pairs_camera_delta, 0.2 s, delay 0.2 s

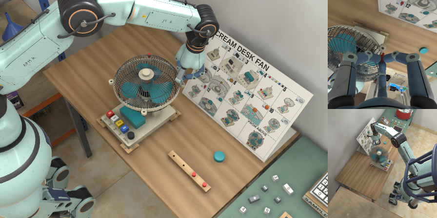R 68 -106 1244, -18 56 81, 47 77 -43, 8, tips 0 -13 132, 10 5 133, -11 6 133. Base. Camera 1168, 0 -58 -81

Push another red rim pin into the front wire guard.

position x=-2 y=+0 z=+11 rotation rx=+0.2 ry=+0.5 rz=+1.1 grip=-8 thumb thumb_x=+0 thumb_y=+3 thumb_z=-2 index index_x=-5 index_y=-3 index_z=-4 middle middle_x=+4 middle_y=-4 middle_z=-4 | base forward=+0 left=+0 turn_left=+0.0
